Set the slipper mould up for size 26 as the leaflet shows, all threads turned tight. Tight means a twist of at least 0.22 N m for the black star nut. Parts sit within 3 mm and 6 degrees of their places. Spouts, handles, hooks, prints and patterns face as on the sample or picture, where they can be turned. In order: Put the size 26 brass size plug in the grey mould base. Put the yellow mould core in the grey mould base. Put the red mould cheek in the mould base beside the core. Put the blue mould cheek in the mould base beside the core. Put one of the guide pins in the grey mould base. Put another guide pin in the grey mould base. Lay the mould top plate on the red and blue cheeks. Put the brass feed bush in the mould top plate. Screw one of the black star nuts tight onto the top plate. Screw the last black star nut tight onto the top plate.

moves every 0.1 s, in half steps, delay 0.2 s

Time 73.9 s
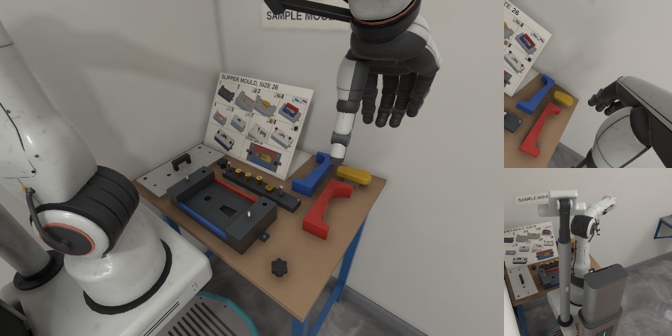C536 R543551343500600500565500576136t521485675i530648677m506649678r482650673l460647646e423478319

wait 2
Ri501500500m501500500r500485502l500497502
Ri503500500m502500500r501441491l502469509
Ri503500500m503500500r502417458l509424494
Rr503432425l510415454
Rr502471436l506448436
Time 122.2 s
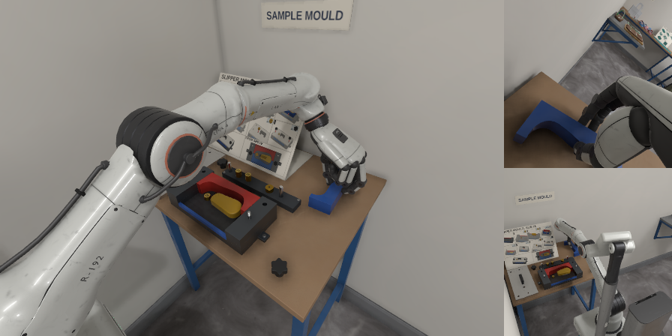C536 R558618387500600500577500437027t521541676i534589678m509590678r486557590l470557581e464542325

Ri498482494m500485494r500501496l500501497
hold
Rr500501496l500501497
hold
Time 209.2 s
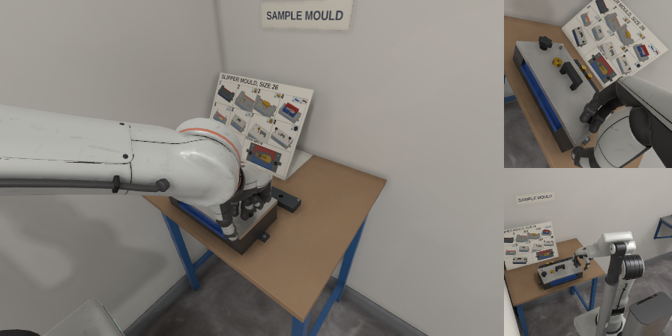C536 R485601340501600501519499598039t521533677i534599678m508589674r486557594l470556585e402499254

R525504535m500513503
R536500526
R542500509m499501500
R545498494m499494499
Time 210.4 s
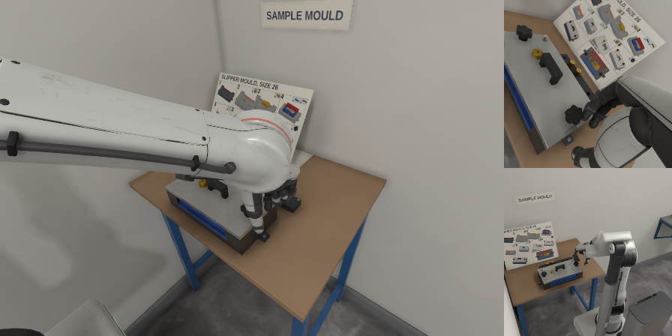C536 R499602346500600500518500598048t521533677i534604679m509600678r486557594l470556585e416497264

R451500492
R448502507i502503501
R448504509i502507502
R447506511i502509502m501502501
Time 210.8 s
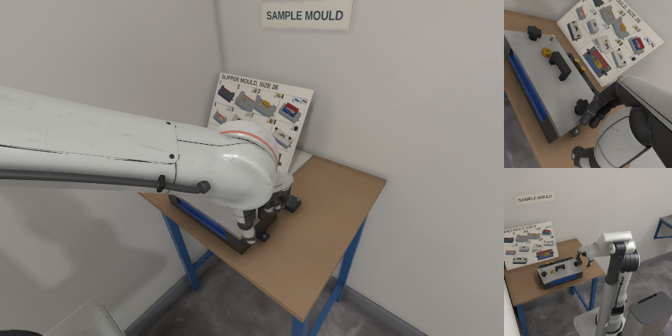C536 R493602339500600500519500598042t521533677i532591676m509600678r486557594l470556585e408498260

R448508521i501506501m502508503
R459510533i500503501m502513505
R481510540m502516506
R503510543i499500500m501518506
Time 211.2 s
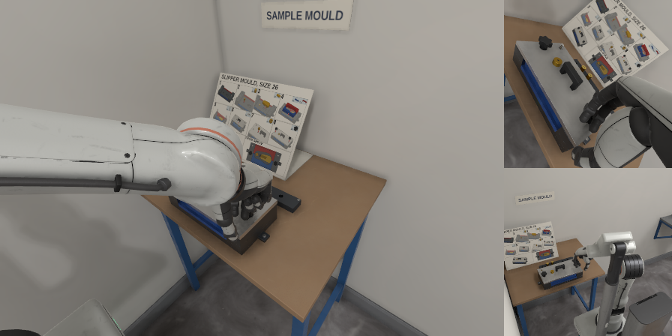C536 R485601340501600501519499598040t521533677i534599678m508589674r486557594l470556585e402499254

R524506537m500514504
R536500526
R542498509m499502500
R543500492m499495498
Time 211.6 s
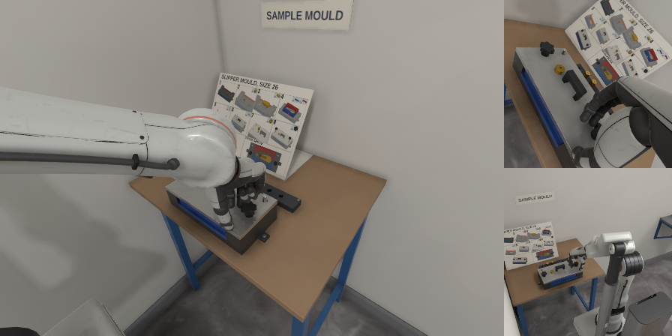C536 R482602349500600499518501598048t521533677i534600678m510605680r486557594l470556585e408498257

R544500491m499492498
R544500491
R539500480i499495499m500496499
R531500468i499494499
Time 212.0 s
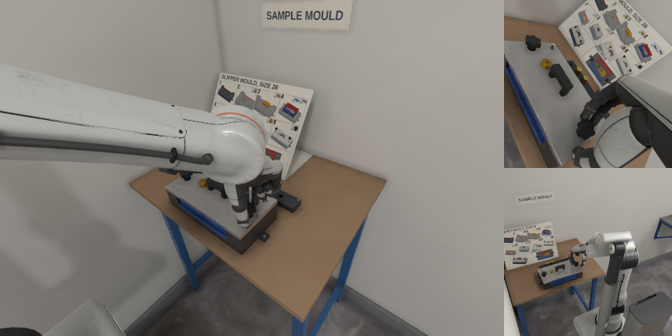C536 R491602350499600499517501598050t521533677i534603678m509606679r486557594l470556585e414497263

R515498459i499493499
R494500458i499492499
R476500463
R463500473i500494499
